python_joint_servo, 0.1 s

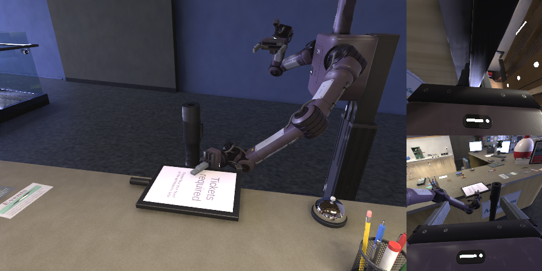R joints 52 40 -19 144 -65 -6 -75, 362 34 1236, 33 91 -24, 94 -34 0, 110. L joints 41 48 -85 60 69 -64 -26, 588 573 881, 49 87 0, -1 1 100, 16. Torso joints 717. Camera 418 1261 1363, 18 -89 -42, -98 -20 -1
right.servo_j([0.916, 0.703, -0.324, 2.515, -1.142, -0.097, -1.310])
right.gripper.move(0.110)
left.servo_j([0.712, 0.829, -1.480, 1.045, 1.199, -1.122, -0.447])
left.gripper.move(0.016)
torso.move(0.717)

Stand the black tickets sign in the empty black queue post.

right.servo_j([0.916, 0.703, -0.322, 2.515, -1.143, -0.096, -1.308])
left.servo_j([0.622, 0.789, -1.301, 1.030, 1.245, -1.015, -0.561])
left.gripper.move(0.000)
